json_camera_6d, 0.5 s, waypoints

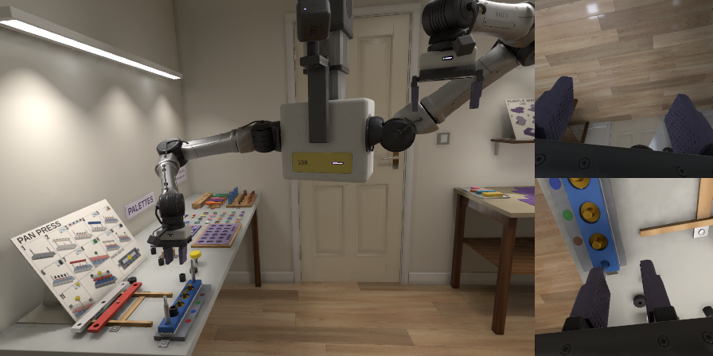R -291 258 945, 4 99 11, -99 3 10, 34. L 364 -152 613, 5 98 19, -90 -4 44, 94. Base. Camera 1333, -5 -98 -19
{"right": {"position": [-0.291, 0.258, 0.945], "rotation": [-0.096, 0.119, -0.988, -0.994, 0.031, 0.101], "gripper": 0.034}, "left": {"position": [0.364, -0.152, 0.613], "rotation": [-0.441, 0.192, -0.876, -0.896, -0.043, 0.442], "gripper": 0.094}, "base": [0.000, 0.000, 0.000]}

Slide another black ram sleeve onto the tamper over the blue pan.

{"right": {"position": [-0.308, 0.292, 1.048], "rotation": [-0.094, 0.187, -0.978, -0.994, 0.032, 0.102], "gripper": 0.034}, "left": {"position": [0.364, -0.152, 0.613], "rotation": [-0.441, 0.193, -0.876, -0.896, -0.042, 0.442], "gripper": 0.094}, "base": [0.000, 0.000, 0.000]}
